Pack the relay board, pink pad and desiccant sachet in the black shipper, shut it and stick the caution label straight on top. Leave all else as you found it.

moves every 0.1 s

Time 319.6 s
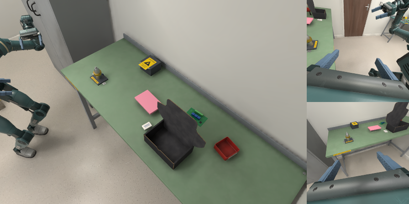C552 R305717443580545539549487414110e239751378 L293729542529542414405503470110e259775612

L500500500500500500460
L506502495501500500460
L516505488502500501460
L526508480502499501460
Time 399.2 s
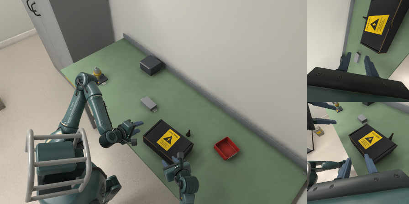C552 R518742350471564571593500538040e520751252 L483734391557553563464585461040e420686422

hold
hold
hold
hold
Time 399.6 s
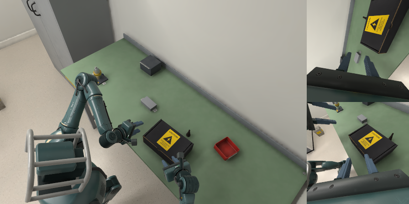C552 R518742350471564571593500538040e520751252 L483734391557553563464585461040e420686422

done
